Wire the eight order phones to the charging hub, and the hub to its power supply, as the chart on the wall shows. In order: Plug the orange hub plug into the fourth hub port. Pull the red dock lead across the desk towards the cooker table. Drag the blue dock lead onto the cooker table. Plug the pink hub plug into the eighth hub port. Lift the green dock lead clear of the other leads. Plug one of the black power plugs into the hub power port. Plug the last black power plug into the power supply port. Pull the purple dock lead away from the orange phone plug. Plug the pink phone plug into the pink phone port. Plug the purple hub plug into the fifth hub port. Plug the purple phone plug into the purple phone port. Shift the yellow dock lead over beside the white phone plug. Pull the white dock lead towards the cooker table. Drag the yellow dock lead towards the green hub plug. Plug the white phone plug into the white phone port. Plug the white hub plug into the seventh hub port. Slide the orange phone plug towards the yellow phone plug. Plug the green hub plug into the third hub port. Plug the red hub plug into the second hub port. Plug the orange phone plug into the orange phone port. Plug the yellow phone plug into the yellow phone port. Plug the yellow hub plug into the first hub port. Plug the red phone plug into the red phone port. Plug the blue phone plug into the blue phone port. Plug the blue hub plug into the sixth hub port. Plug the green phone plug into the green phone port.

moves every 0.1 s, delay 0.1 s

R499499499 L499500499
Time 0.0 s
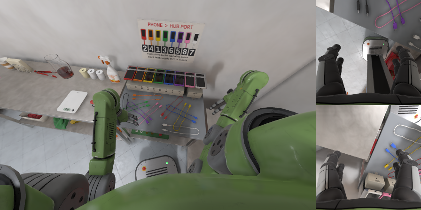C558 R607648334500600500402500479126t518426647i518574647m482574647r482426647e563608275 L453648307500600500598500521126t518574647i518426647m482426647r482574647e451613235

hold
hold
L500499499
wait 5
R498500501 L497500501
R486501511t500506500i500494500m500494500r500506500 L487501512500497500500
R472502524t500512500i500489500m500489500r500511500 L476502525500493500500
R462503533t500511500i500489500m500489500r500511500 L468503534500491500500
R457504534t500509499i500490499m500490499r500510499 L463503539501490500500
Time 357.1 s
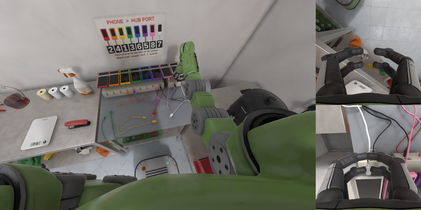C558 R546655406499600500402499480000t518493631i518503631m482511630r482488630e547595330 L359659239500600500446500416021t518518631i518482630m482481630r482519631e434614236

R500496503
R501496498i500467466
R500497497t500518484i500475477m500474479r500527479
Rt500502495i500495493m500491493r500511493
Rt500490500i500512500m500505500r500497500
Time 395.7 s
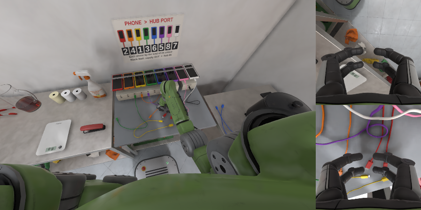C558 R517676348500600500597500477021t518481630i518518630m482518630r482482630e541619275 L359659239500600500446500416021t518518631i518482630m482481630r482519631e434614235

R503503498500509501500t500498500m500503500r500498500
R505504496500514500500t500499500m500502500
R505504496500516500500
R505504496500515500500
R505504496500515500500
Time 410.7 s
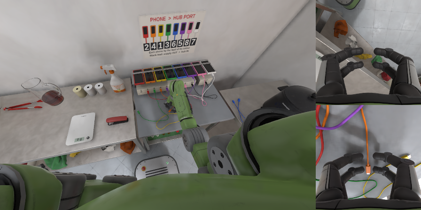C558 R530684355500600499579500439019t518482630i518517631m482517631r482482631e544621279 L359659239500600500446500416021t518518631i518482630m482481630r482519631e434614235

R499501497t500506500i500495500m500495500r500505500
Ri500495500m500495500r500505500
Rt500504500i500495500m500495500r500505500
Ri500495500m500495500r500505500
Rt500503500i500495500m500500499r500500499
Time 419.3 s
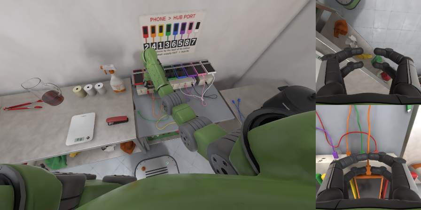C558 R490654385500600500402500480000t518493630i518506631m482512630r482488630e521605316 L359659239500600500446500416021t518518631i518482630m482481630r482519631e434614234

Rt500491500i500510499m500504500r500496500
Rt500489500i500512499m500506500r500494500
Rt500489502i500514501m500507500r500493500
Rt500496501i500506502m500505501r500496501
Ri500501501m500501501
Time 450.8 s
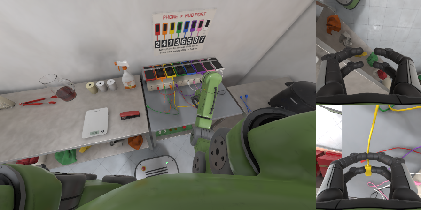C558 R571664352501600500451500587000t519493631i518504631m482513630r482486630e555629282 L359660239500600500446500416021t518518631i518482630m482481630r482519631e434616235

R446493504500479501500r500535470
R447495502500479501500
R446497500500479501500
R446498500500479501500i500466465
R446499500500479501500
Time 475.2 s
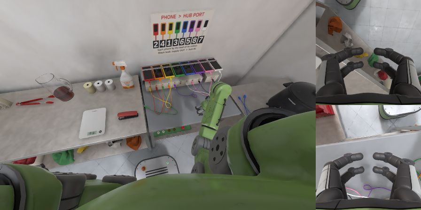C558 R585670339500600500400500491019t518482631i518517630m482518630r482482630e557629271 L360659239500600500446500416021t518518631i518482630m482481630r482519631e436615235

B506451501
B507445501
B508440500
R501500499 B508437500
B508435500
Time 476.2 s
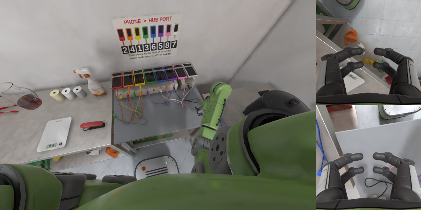C558 R583670338500600500400500491019t518482631i518517630m482518630r482482630e555629270 L359659239500600500446500416021t518518631i518482630m482481630r482519631e433615234

B507447500
B506453500
B505461500
B504468500
B503476500
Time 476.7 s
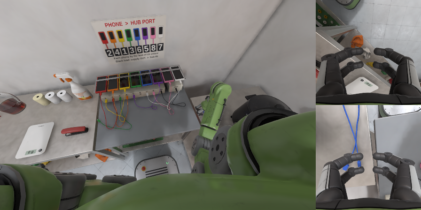C558 R583671338499600500400499491019t518482631i518517630m482518630r482482630e554629270 L359658238499600500446500416021t518518631i518482630m482481630r482519631e433615234

B502485500
hold
hold
hold
R499508501 B500500500
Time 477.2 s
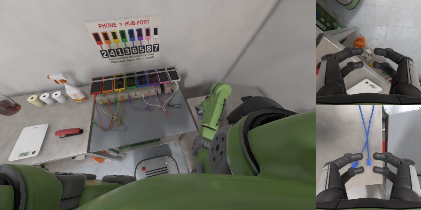C558 R583670338499600500400499491019t518482631i518517630m482518630r482482630e554629270 L359659238499600500446500416021t518518631i518482630m482481630r482519631e433615234

R501518503
R502522504
R501520504501500499500
R500512502501500499500
R499503499
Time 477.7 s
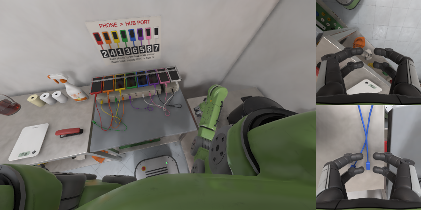C558 R583679340500600500400500491019t518482631i518517630m482518630r482482630e554633270 L359659239500600500446500416021t518518631i518482630m482481630r482519631e433615235

hold
hold
R499508504500503500500
R497516508500505500500
R498515507
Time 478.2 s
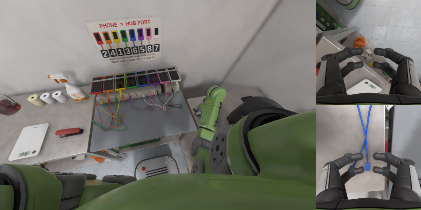C558 R583681341500600500400500492019t518482631i518517630m482518630r482482630e555634271 L359659239500600500446500416021t518518631i518482630m482481630r482519631e434615235

R500510502
R500505499
hold
hold
hold
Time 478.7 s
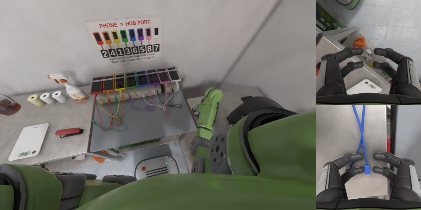C558 R582685343501600500400501495019t518482630i518517630m482517630r482482630e555635272 L359659239500600500446500416021t518518631i518482630m482481630r482519631e434615235

Rt500502500i500498500m500498500r500502500
Rt500505500i500496500m500496500r500505500
R501501499i500496500m500496500
Rt500504500i500496500m500496500r500505500
Rt500503500i500496500m500496500r500505500
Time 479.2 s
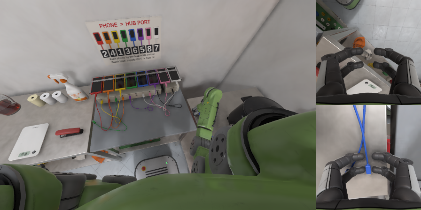C558 R582685343501600500400501495012t518486630i518514630m482514630r482486630e555635272 L359659239500600500446500416021t518518631i518482630m482481630r482519631e434615235

Rt500503500i500496500m500500501r500500501
Rt500503500i500496500m500501500r500499500
Rt500503501i500496501
Rt500503501i500496501
Rt500504500i500495500
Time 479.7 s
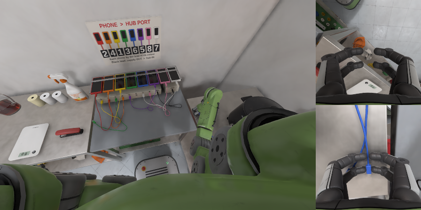C558 R583685343501600500400501495002t518490630i518509630m482514630r482487631e555635272 L359659239500600500446500416021t518518631i518482630m482481630r482519631e434615235

Rt500504500i500495500
Rt500499500i500494500
Rt500504497i500492496m500493497r500507497
Rt500514489i500479483m500479486r500521486
Rt500522481i500470470m500469475r500531474
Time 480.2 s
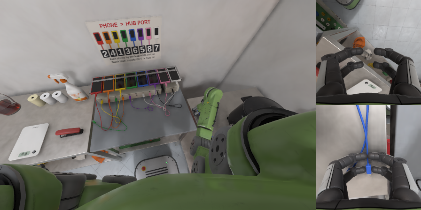C558 R583685343501600500400501495000t518491631i518506631m482513630r482487630e555635272 L359659239500600500446500416021t518518631i518482630m482481630r482519631e434615235

Rt500523480i500468468m500468472r500533471
hold
Rt501521483i500470471
hold
R501500499r500531473
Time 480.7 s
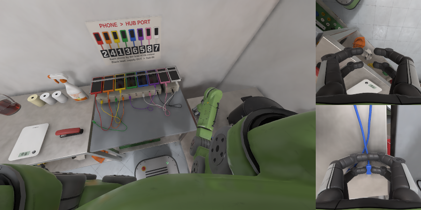C558 R582686343501600500400501495000t518494629i518504628m482512629r482490628e555635272 L359659239500600500446500416021t518518631i518482630m482481630r482519631e434615235

hold
hold
R501499499
hold
R501498499
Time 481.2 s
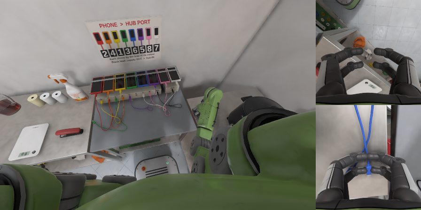C558 R583685342501600500400501495000t519494629i518504629m482512629r482490628e555635272 L359659239500600500446500416021t518518631i518482630m482481630r482519631e434615235

R500487498
R498475499
R492470507500495500500
R485470517500488500500t499522482
R478471524500484500500
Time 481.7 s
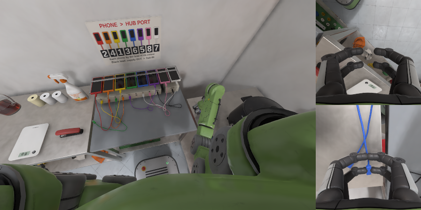C558 R580675344501600501401501490000t519494629i518504629m482512629r482490628e555632273 L359659239500600500446500416021t518518631i518482630m482481630r482519631e434615235

R474472526499482501500
R469474524499483501500t501522482
R465476518500486500500
R460479510501490500500
R456480504501493501500t500522481
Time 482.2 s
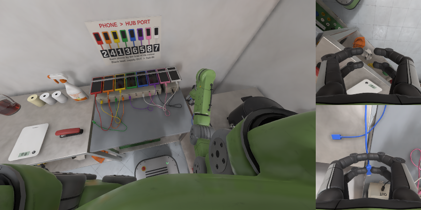C558 R564662356501600500408501462000t518494630i518504629m482512629r482490628e553623283 L359659239500600500446500416021t518518631i518482630m482481630r482519631e434615234

R458483501500495501500i500469469
R464486500500496501500
R479492500
hold
hold
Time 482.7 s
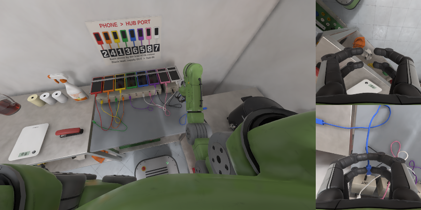C558 R547655357500600501411501455000t518494629i518504629m482512629r482490628e548619285 L359659239500600500446500416021t518518631i518482630m482481630r482519631e434615235

R501500499
hold
R497499499
R482498499500502500500e494496501
R465497498500504500500
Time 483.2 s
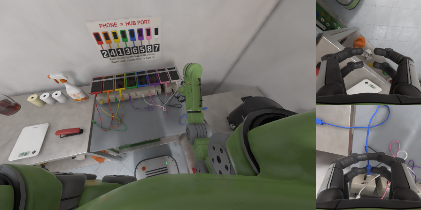C558 R545655357500600500410500456000t518494629i518504629m482512629r482490628e548619285 L359659239500600500446500416021t518518631i518482630m482481630r482519631e434615235

R453496498500505500500
R448496498500506500500
R446495500500506500500
R446494503500506501500
R448493506500506501500
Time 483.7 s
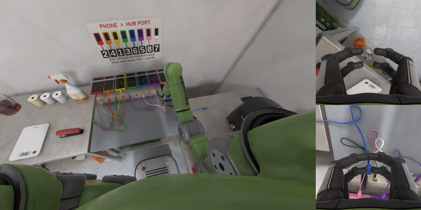C558 R519653357501600500406501465000t518494629i518504629m482512629r482490628e540618287 L359660239500600500446500416021t518518631i518482630m482481630r482519631e434616235

R448492507500506501500
R448491508501505501500
R448492509501505501500
R450495512500506501500
R454500515500506501500
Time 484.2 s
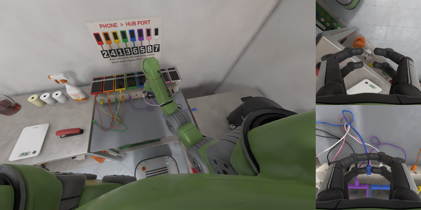C558 R490650361501600500403501475000t518494629i518504629m482512629r482490628e526615297 L359660239500600500446500416021t518518631i518482630m482481630r482519631e434615235

R467508521
R482514523
R493510515
R500503505
hold
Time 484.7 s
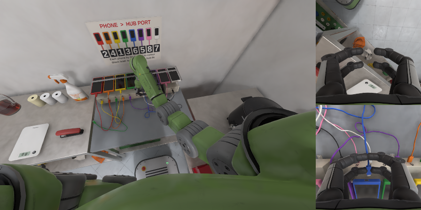C558 R477655370501600499402501479000t518494630i518504629m482512629r482490628e515613307 L360660238500600500446500416021t518518631i518482630m482481630r482519631e435615234

R503499499501500501500
Re504485495
R501500500
hold
hold
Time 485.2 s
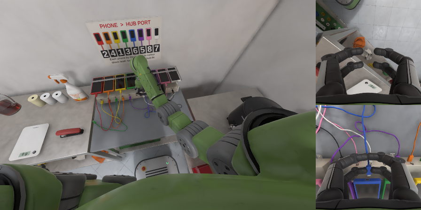C558 R477655371500600500402500479000t518494630i518504629m482512629r482490628e516614308 L359660238500600500446500416021t518518631i518482630m482481630r482519631e434615234

hold
R502499501499500507500
R503499505498500513500
R503500507498500512500
R501499507498500508500
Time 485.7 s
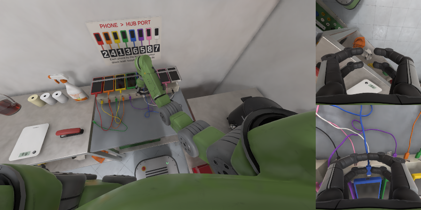C558 R477655372489599498403489479000t518494630i518504629m482512629r482490628e519616309 L360660238500600500446500416021t518518631i518482630m482481630r482519631e435615235

R500499504499500505500
R501499501
hold
hold
hold
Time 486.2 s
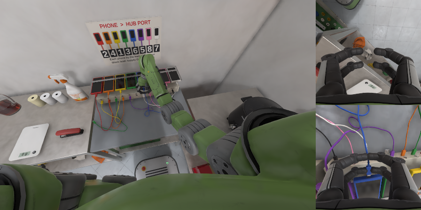C558 R477655374483599497404483479000t518494630i518504630m482512629r482490628e521616310 L359660238500600500446500416021t518518631i518482630m482481630r482519631e434615234

hold
R502499500
R502499500
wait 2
R502500501
R502500503
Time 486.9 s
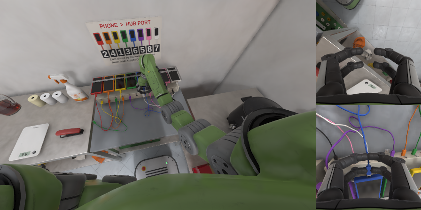C558 R477655374483599497404483479000t518494630i518504630m482512629r482490628e521616310 L359660238500600500446500416021t518518631i518482630m482481630r482519631e434615234

R501499504
R500499504
R500499504
hold
hold
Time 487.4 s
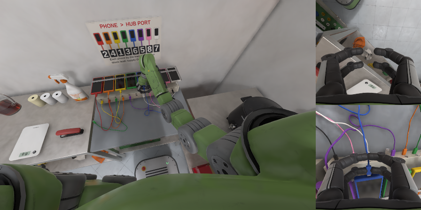C558 R477655376483599496404483479000t518494630i518504630m482512629r482490628e520615312 L359660239500600500446500416021t518518631i518482630m482481630r482519631e434616235

hold
hold
R501498504
R500497506
R500497508
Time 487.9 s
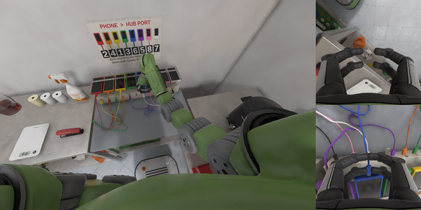C558 R477655376483599497404483479000t518494630i518504630m482512629r482490628e520615312 L359660239500600500446500416021t518518631i518482630m482481630r482519631e434616235

R500497508
R500497506m500467472
hold
hold
hold
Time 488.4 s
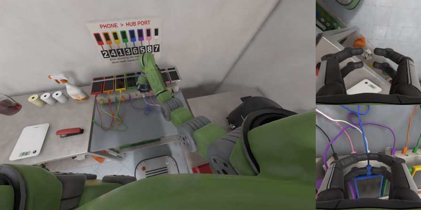C558 R476655378483598496404483479000t518494630i518504630m482512629r482490628e519614314 L359660239500600500446500416021t518518631i518482630m482481630r482519631e434616236

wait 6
R500497507
hold
hold
hold
R501497503
R502497499i500469469m500468473r500531474
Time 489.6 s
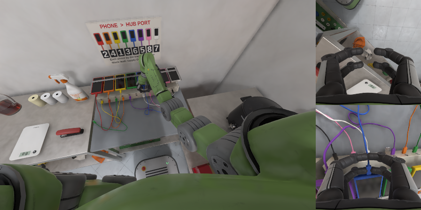C558 R476655378483598496404483480000t518494630i518504630m482512629r482490628e519613314 L359660239500600500446500416021t518518631i518482630m482481630r482519631e434616236

R502497498t501515487i500477479m500474481r500524482
Rt501501496i500496494m500491494r500507495
Rt500490501i500511501m500504501r500494502
Rt500489501i500514501m500506501r500492502
Rt500489502i500514502m500506501r500492502
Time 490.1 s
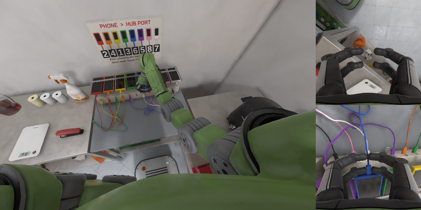C558 R477654376483599497404483479005t518488629i518509629m482514630r482487630e520614312 L359660238500600500446500416021t518518631i518482630m482481630r482519631e434615234

Rt500496501i500507501r500495501
Ri500501500m500501500r500499500
Rt500501500
Rt500501500
R501499499
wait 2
R502498499
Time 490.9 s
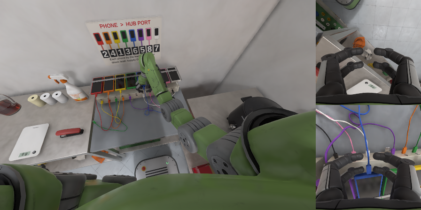C558 R477654376483599497404483479019t518482631i518518630m482518631r482482631e520614312 L359660238500600500446500416021t518518631i518482630m482481630r482519631e434615234

R502496498
R504489491
R507484483
R513487472500501499500
R520495464499504498500t500498500i500502500m500501500r500499500
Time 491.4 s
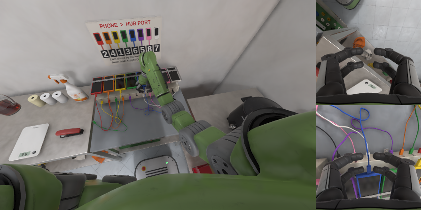C558 R479650372483599497404483479019t518482631i518518630m482518631r482482631e521615310 L359660238500600500446500416021t518518631i518482630m482481630r482519631e434615234

R529503468498518496500
R537508477498532493500
R542512483498538491500m500501500r500499500
R546514485497540490500
R547515486497540492500
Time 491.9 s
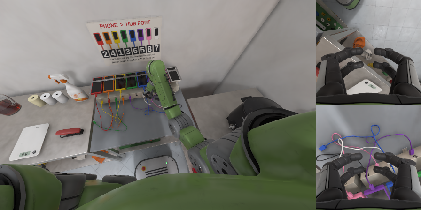C558 R496653358493600501404493526023t518480631i518519631m482519631r482481631e529621295 L359660239500600500446500416021t518518631i518482630m482481630r482519631e434615235

R547517485498540495500
R548518485499540497500
R548519485499540498500
R545521486499540499500
R539524488499537500500
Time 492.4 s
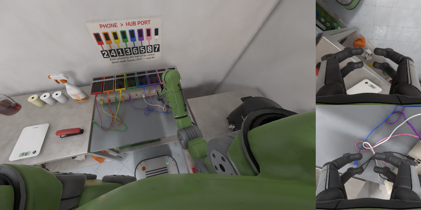C558 R521662351500600500446500584023t518480631i518519631m482520631r482481631e540627283 L359660239500600500446500416021t518518631i518482630m482481630r482519631e434615235

R527528492500524500500
R515529495500509499500
R506519497
hold
hold
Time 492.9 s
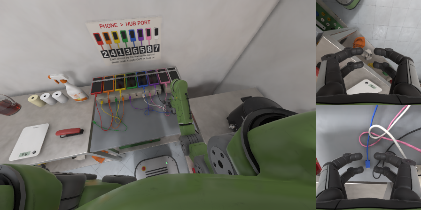C558 R531674348500600500473500596023t518480631i518519631m482520631r482481631e544637277 L359660239500600500446500416021t518518631i518482630m482481630r482519631e434615235

R501499499
R502501499
R503510499
R504520499500499500500
R506525499
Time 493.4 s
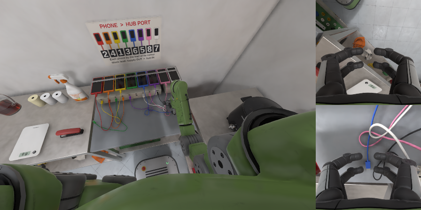C558 R532677348500600500473500596023t518480631i518519631m482520631r482481631e544638276 L359660239500600500446500416021t518518631i518482630m482481630r482519631e434615235

R506524499
R506516499
R506507499t500503500i500497500m500497500r500503500
R504502499t500506500i500495500m500495500r500505500
R501501499500499500500i500495500m500495500r500505500
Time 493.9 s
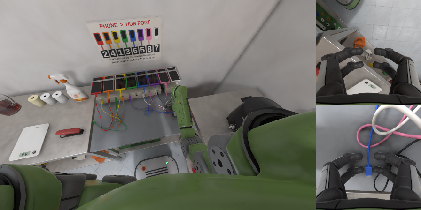C558 R535686348500600500472500596020t518482631i518518630m482518631r482482631e545641274 L359660239500600500446500416021t518518631i518482630m482481630r482519631e434615235

Ri500495500m500495500r500505500
R501500500t500502500i500495500m500495500r500505500
Rt500502500i500495500m500501500r500500499
Rt500503500i500495500m500501500r500499500
Rt500504500i500495500
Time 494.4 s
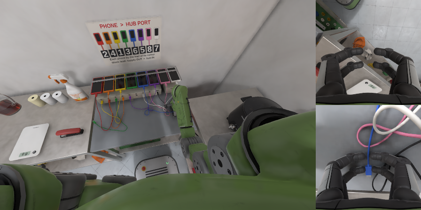C558 R535686348501600500471501596007t518488631i518511630m482515631r482485631e545641274 L359660239500600500446500416021t518518631i518482630m482481630r482519631e434616235

Rt500504500i500495500
Rt500504500i500495500
Rt500504500i500495500
Rt500504500i500494500
Rt500500499i500498499m500498499r500502499
Rt500509493i500484489m500484491r500516491
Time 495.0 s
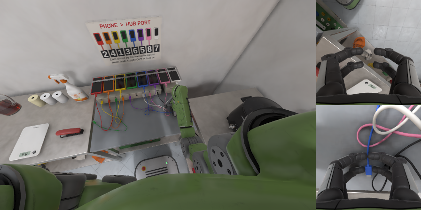C558 R535686348500600500471500596000t518492632i518506632m482516631r482484631e545641275 L359660239500600500446500416021t518518631i518482630m482481630r482519631e434616235

Rt500518484i500473475m500472479r500528479
Rt500524479i500467466m500466470r500534470
Rt500521482i500470470m500467471
Rr500534471
hold
hold
